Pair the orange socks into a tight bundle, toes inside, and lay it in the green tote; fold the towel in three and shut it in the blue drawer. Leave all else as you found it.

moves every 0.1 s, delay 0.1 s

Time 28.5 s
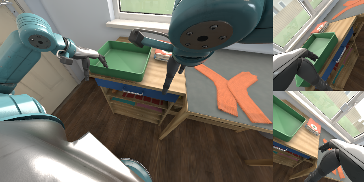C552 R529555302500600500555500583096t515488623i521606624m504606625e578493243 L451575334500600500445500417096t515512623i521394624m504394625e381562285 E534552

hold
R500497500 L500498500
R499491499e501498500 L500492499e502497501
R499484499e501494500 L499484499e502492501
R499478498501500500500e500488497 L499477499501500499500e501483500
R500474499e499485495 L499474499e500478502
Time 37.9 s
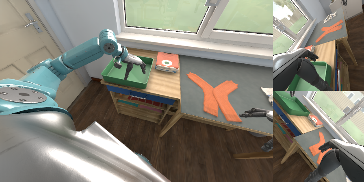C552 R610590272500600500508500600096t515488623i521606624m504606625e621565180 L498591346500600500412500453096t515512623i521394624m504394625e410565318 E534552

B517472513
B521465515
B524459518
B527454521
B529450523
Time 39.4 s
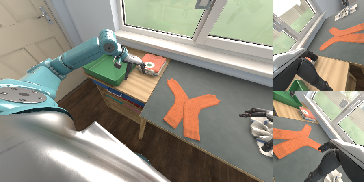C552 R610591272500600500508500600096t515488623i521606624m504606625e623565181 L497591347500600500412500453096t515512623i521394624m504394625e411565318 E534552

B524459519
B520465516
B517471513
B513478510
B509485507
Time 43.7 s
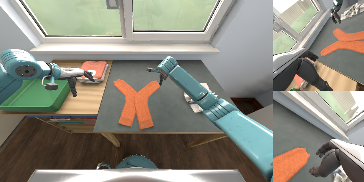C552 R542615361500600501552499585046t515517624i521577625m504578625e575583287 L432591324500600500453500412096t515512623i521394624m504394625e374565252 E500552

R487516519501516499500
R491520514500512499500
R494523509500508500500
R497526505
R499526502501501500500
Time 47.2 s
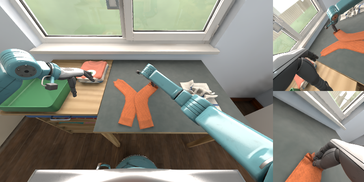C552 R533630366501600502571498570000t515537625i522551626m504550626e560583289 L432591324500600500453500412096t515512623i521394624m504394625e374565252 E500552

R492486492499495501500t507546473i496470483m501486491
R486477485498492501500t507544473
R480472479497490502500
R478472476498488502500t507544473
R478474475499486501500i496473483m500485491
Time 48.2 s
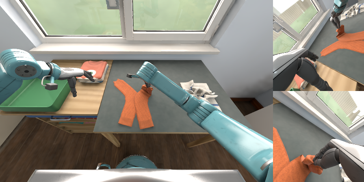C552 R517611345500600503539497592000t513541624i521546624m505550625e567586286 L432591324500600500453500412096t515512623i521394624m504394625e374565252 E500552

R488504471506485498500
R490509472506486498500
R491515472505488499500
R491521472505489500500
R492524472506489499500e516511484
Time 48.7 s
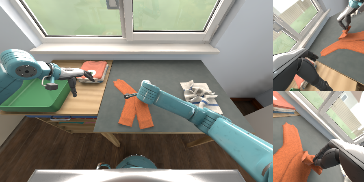C552 R511615329501599516511484598000t513542624i521545624m505550625e576594277 L432591324500600500453500412096t515512623i521394624m504394625e374565252 E500552

R493526473506489499500e516509484
R494524475506490500500e514509484
R496515484503494500500
R499506494501498500500
hold
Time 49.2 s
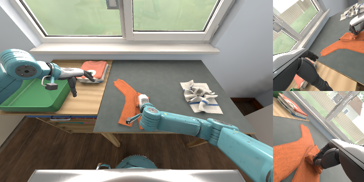C552 R507625317499597525495475597000t513542624i521545624m505550625e581597271 L432591324500600500453500412096t515512623i521394624m504394625e374565252 E500552

hold
R500499500t509543475i496475485 L503501501500499500500t500498501i500502501m500503500
R500499499t506528486i498488493m500494495 L505502502500498500500t500492501i500508501m500508500
R500499498t503500498i500511501m499513500 L506503503500498500500t500489501i500511501m500512500
Rt502477501i502530503m500521500 L506503503500498500500t500488500i500513500m500512500
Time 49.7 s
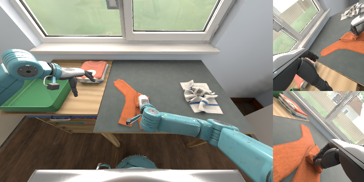C552 R508625317499597525495475597000t513542624i521547624m504552625e581597271 L433591325500600500455500411091t515507624i521400626m504399625e376566253 E500552

R500500498t503471501i500531501m500524500 L505503503500498500500t500488500i500511500m500512500
R500500498i499523499m500517500 L505502503500498500500t500488500i500511500m500512500
R500499497t501489500i499508499m500508500 L506503503500498500500t500487500i500512500m500512500
R501498497498500500500t500498499 L507503504500497500500t500495500i500502500m500501500
R502494493494500500500i500499500 L510505505500496500500t501481498i500510499m500505499
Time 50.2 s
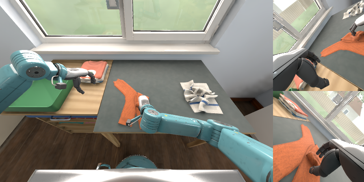C552 R508625315499597525495475597048t515515625i521579625m504577625e581598271 L436593326500600500458500409054t515488624i521419626m504418625e378569256 E500552

R502487491490500500500t500501500 L513508507500495500500t500498500i500503500m500504500
R500476497487500499500 L518511509500494500500t500499500i500503500
R500467506487500499500 L521511511501493500500
R505464513490498500500e494482522 L526512510500492500500m500501500
R514466515493497500500 L531512508500491500500
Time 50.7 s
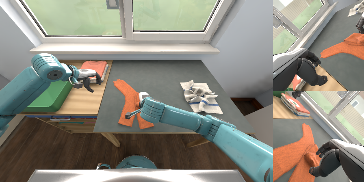C552 R509613314500600505495495600046t515516624i521577625m504578625e578593278 L445598331500600500469500405045t515483624i521423625m504422625e387576264 E500552

R529474513496494499500 L537510507500490500500t500501500
R542483509498492499500 L541509505500490500500
R550488507499491500500 L544508503500490501500
R552490505500490501500 L545507502501489501500
R552490505500490500500 L545507502501489500500
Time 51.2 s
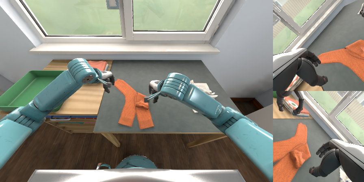C552 R525603320500600500484500599046t515516625i521577625m504578625e592586277 L464603334500600499485499401046t515484624i521423625m504422625e402582275 E500552

R552490505500490500500 L545508503500489500500
R551490505500490500500e547472469 L545509503500490500500
R548491505500491500500 L546509503500490500500e544500512
R538493504500493500500 L545513503499492500500e539494514
R526496503500495500500 L544519504499495500500e536494510
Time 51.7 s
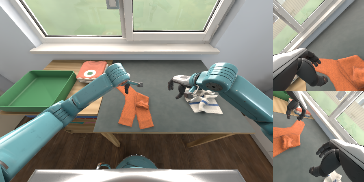C552 R554597323500600500464500593046t515516625i521577625m504578625e621572260 L491608336500600499507499400046t515484624i521423625m504422625e431585285 E500552

R513498502 L540524505499498499500e534499503
R504499500 L536527504498499499500e531503498
L525529502
L515529502
L506529501
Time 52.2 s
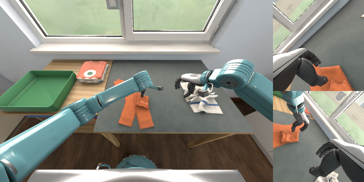C552 R559596323500600500461500592046t515516625i521577625m504578625e623570257 L509621338500600496510496401046t515484624i521423625m504422625e446586285 E500552

R500500500 L501527500
L500516500
L500506500
hold
hold
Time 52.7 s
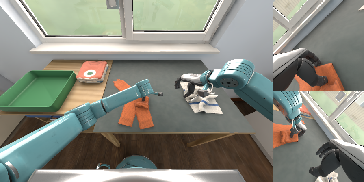C552 R560596323500600500461500592046t515516625i521577625m504578625e623570257 L510630338500600497510497401046t515484624i521423625m504422625e446588283 E500552

L500500498t500497500i500503500m500503500
L500501497501500500500t500495500i500505500m500505500
L500501497502500500500i500505500m500505500
L500500498t500496500i500505500m500505500
L500501498t500496500i500505500m500505500
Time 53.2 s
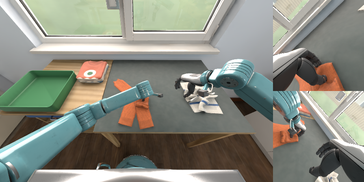C552 R560596323500600500461500592046t515516625i521577625m504578625e623570257 L510630337500600498510498401037t515480624i521428625m504428625e446589282 E500552

L501501498t500496500i500505500m500505500
L501501497t500496500i500505500m500505500
Lt500496500i500505500m500505500
L500501498t500496500i500505500m500505500
L500501497t501496500i500505500m500505500
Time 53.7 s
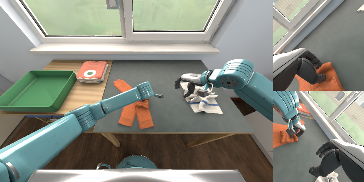C552 R560596323500600500461500592046t515516625i521577625m504578625e623570257 L510630336500600498510498401024t514475624i521436626m504435625e446590282 E500552

L500501497t501495500i500505500m500505500
L500501497t501495500i500506500m500505500
L500502497t500495500i500506500m500506500
L501502498t500495500i500506500m500506500
L501501498t500495500i500507500m500506500
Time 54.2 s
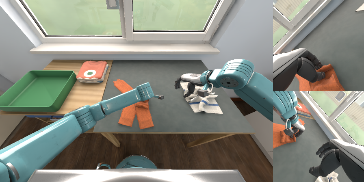C552 R560596323500600500461500592046t515516625i521577625m504578625e623570257 L510630335500600499510498401011t514469625i521444626m504443626e446590281 E500552

L500502497t501494500i500507499m500506499
L500502497t501494500i500508498m500507499
L500501497t501493500m500507499
L500499498t501498499m500507499
L500495498t501488496i499508497m500505497
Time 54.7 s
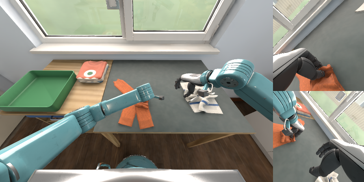C552 R560596323500600500461500592046t515516625i521577625m504578625e623570257 L511630333500600499510499401003t515467626i522449626m504448627e445590281 E500552

L501485496t503471489i497519492m501510494
L502475493t506457478i496528485m501514491e500492507
L502465490t507454474i495531482m501516490
L502458487
L503454486498500500500e508485511
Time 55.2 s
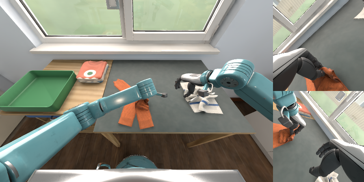C552 R560596323500600500461500592046t515516625i521577625m504578625e623570257 L511615329501600499510499401000t515465625i522451625m505450625e446587284 E500552

L504452485496500500500t507454473e507474518
L504450485493500500500e505462524
L503449484492501500500e499446530
L501450483492501500500m501516491e494436529
L497453482492501500500e491438522
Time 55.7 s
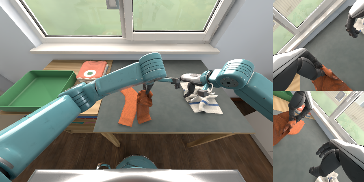C552 R560596323500600500461500592046t515516625i521577625m504578625e623570257 L513589320501599488509488401000t515465625i522451625m504450625e447564297 E500552

L489461480493504500500e484453513
L479472478494508500500t507453474e474468507
L467484476496511500500e459475503
L459494474498514500500e446475499
L454499472499516500500t507453473e439473493
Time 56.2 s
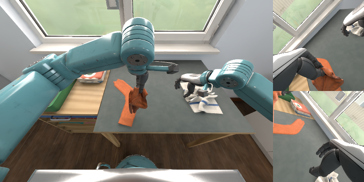C552 R560596323500600500461500592046t515516625i521577625m504578625e623570257 L500576308498598481493481402000t515465625i522451625m503451625e429545300 E500552

L452500471499516500500e436471485
L452500471499516500500e437474478
L456500473499515500500e443484474
L472501483498510500500
L490500494
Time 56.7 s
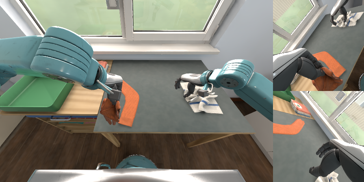C552 R560596323500600500461500592046t515516625i521577625m504578625e624570257 L478576294494598482469481407000t515465625i522451625m503451625e404536292 E500552

hold
hold
hold
hold
hold
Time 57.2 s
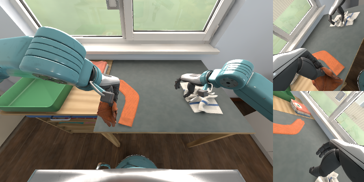C552 R560596323500600500461500592046t515516625i521577625m504578625e623570257 L477576294493598481468480407000t515465625i522451625m503451625e401536290 E500552

hold
hold
hold
hold
hold
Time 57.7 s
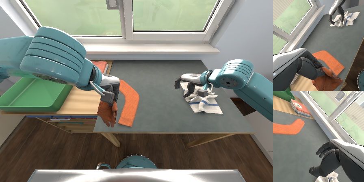C552 R560596323500600500461500592046t515516625i521577625m504578625e623570257 L477576294493598481468480407000t515465625i522451625m503451625e401536290 E500552

hold
hold
hold
hold
hold
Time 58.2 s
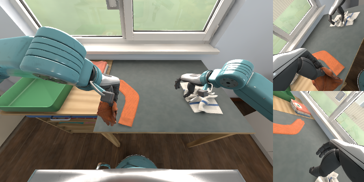C552 R560596323500600500461500592046t515516625i521577625m504578625e623570257 L477576294493598481468480407000t515465625i522451625m503451625e401536290 E500552

hold
hold
hold
hold
hold
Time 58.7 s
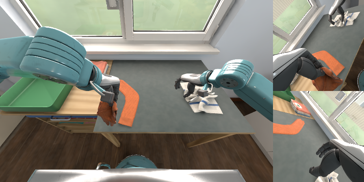C552 R560596323500600500461500592046t515516625i521577625m504578625e623570257 L477576294493598481468480407000t515465625i522451625m503451625e401536290 E500552

hold
hold
hold
hold
hold
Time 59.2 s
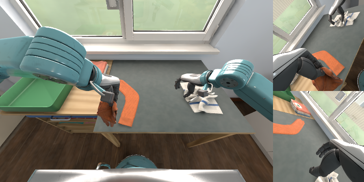C552 R560596323500600500461500592046t515516625i521577625m504578625e623570257 L477576294493598481468480407000t515465625i522450625m503451625e401536290 E500552

hold
hold
hold
hold
hold
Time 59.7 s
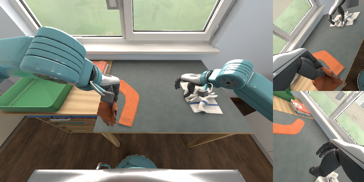C552 R560596323500600500461500592046t515516625i521577625m504578625e623570257 L477576294493598481468480407000t515465625i522450625m503451625e401536290 E500552

hold
hold
hold
hold
hold
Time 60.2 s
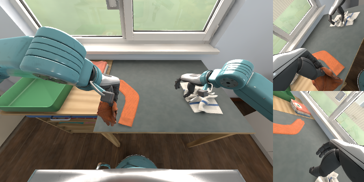C552 R560596323500600500461500592046t515516625i521577625m504578625e623570257 L477576294493598481468480407000t515465625i522450625m503451625e401536290 E500552

hold
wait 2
L516502501
L532504503
L537506504
L534509504
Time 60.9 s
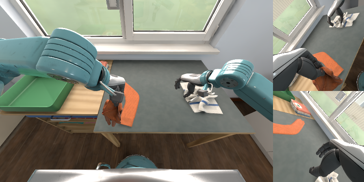C552 R560596323500600500461500592046t515516625i521577625m504578625e623570257 L486577295493598481468480408000t515465625i522450625m503451625e412536295 E500552

L525514504
L517519505
L510522509499499500500
L506523515498498500500
L503522524497497500500
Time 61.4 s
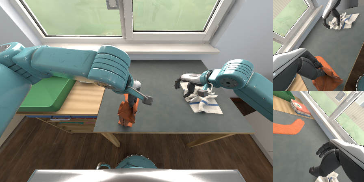C552 R560596323500600500461500592046t515516625i521577625m504578625e623570257 L496586298493598480469478407000t515465625i522450625m503451625e420542298 E500552

L501520530496496501500
L500520532496495501500
L500521532498495501500e502508500
L499523530500495500500e501508500
L498525528502495499500
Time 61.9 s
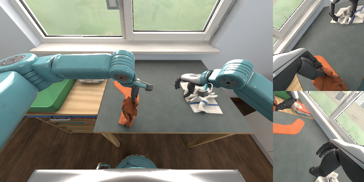C552 R560596323500600500461500592046t515516625i521577625m504578625e623570257 L497598314493596473477472407000t515465625i522450625m503451625e421547298 E500552

L497527526504495499500
L497527523505496499500
L498528519506496499500
L498528516506497499500
L497527513506497499500
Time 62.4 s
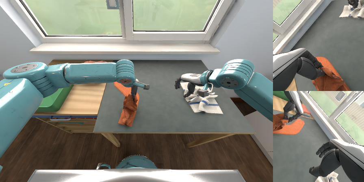C552 R560596323500600500461500592046t515516625i521577625m504578625e623570257 L495612327496598480484480403000t515465625i522450625m503451625e421555297 E500552

L497527511506497499500
L497528510506497499500e500513496
L498526509505497499500e501511497
L498516505
hold
